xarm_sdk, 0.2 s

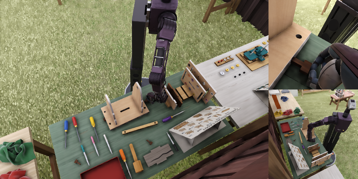R 16 -368 7, -24 -16 -96, -52 86 -1, 0, tips 13 34 90, 17 42 92, 5 38 53, -8 35 48, -18 35 43. Base. Camera -47 -1012 1300, -4 49 -87, 99 11 1
arm.set_servo_cartesian([16.2, -367.7, 6.8, -179.3, -16.6, -149.1])
arm.set_gripper_position(0)
arm.move_thumb(13.5, 33.8, 90.2)
arm.move_index(16.5, 42.0, 91.7)
arm.move_middle(5.2, 38.1, 52.8)
arm.move_ring(-8.2, 35.3, 47.5)
arm.move_little(-18.2, 34.5, 43.0)
base.move(0.0, 0.0, 0.0)

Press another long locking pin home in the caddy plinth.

arm.set_servo_cartesian([10.9, -370.4, 6.9, -179.3, -16.6, -149.1])
arm.set_gripper_position(1)
arm.move_thumb(16.3, 43.3, 84.7)
arm.move_index(18.0, 32.7, 84.7)
arm.move_middle(5.2, 37.8, 53.0)
arm.move_ring(-8.2, 36.3, 46.6)
arm.move_little(-18.0, 34.9, 42.6)
base.move(0.0, -0.1, 0.0)
